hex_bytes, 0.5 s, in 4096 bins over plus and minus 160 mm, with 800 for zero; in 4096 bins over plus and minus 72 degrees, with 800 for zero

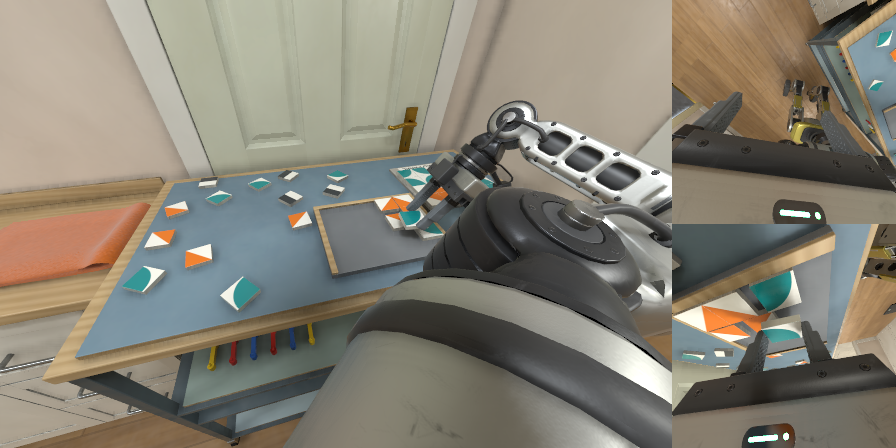R 172 292 366, -55 83 -6, 12 1 -99, 47. L -422 -50 -147, 0 100 0, 59 0 81, 110. Base. Head -54 41. Camera 368, 0 65 76, 100 0 0

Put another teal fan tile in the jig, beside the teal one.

7E89208A57AA8047819E4800800800800800800000800800800800800
